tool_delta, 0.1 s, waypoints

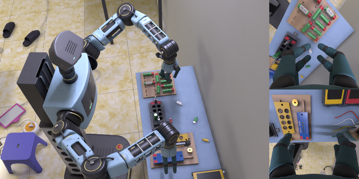R 35 1257 566, 0 100 0, 8 0 -100, 112, tips 19 -66 131, 19 66 131, -19 66 131, -19 -66 131. L 75 1249 1017, 3 100 7, 73 -6 68, 17, tips 19 17 131, 19 -16 131, -19 -17 131, -19 16 131. Base. Camera 1411, -7 80 60, 100 9 0

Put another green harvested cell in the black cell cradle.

R500500500500500501500t500500500i500500500m500500500r500500500 L516533562509502445499t500500500i500500500m500500500r500500500 B500500500
